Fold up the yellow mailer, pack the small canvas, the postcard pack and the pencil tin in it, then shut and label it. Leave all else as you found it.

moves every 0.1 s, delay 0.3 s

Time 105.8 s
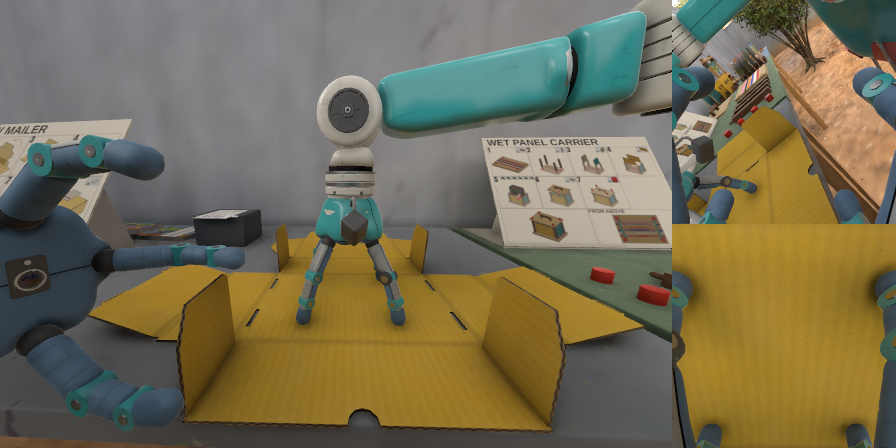C512 R506536321500600500430500572126t500427623i573500623m500573623r427500623e575473303 L478513277598501482482491402105t500559623i560500623m500441623r441500623e371527241 E500512

L502488520492498502500
L501486521491497502500
Rm500498501 L501487523491496501500e499488516
R501510500500500501500 L501488524492496501500
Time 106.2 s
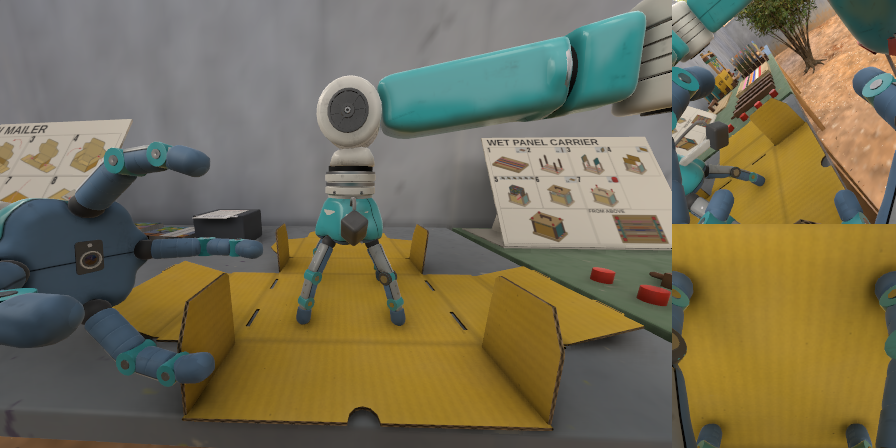C512 R506536321500600500431500572126t500427623i573500623m500573623r427500623e575473303 L480511284598500482483485403105t500559623i560500623m500441623r440500623e374528246 E500512

L501490525492497501500
Rt500508502 L501492526492497501500r501500501
Ri496500502 L501495527492497501500
L501497528492496501500
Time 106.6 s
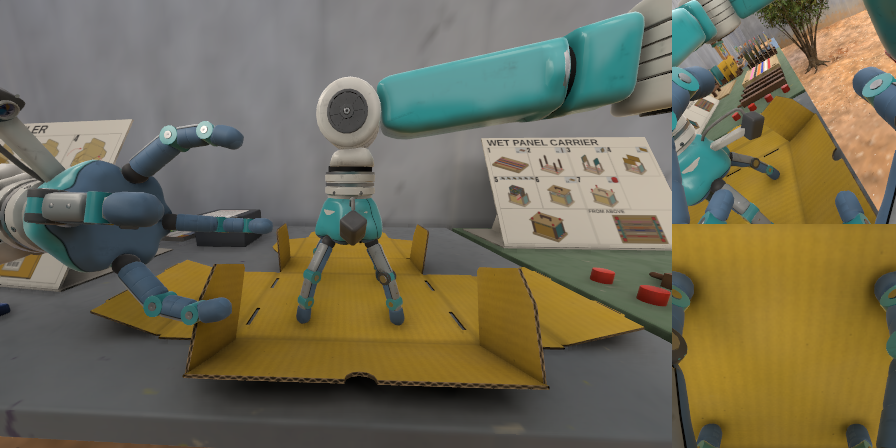C512 R506536321500600500431500572126t500427623i573500623m500573623r427500623e574473303 L480506293599500487487470405105t500559623i560500623m500441623r440500623e374523254 E500512

L501500527493496501500
Rm500497502r507500503 L501503527493497501500
L501507525493497501500
L500510523493497500500r496500499
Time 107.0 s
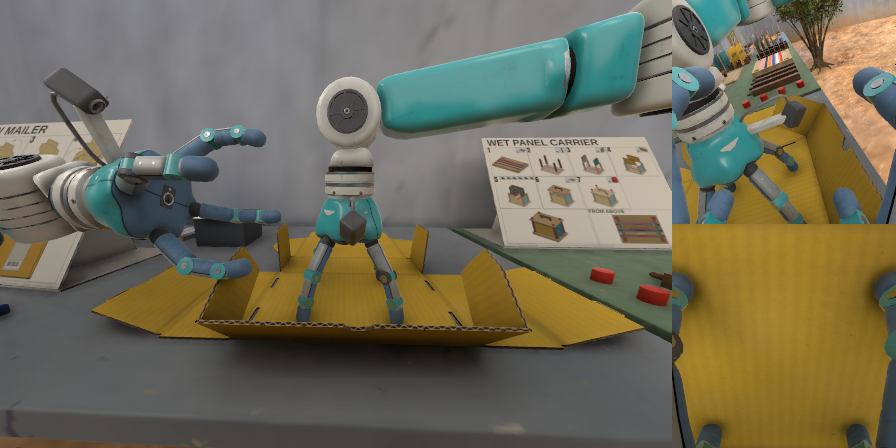C512 R506536321500600500431500573126t500427623i573500623m500573623r427500623e574473303 L481504304600500492493457410105t500559623i560500623m500441623r442500624e375520260 E500512

Rt500508503 L500513520493497500500r494500498
Ri496500502m500496501 L500515518494498501500r491500497
R501502499 L500513512496498501500r487500497
R501489498 L500509505r483500496
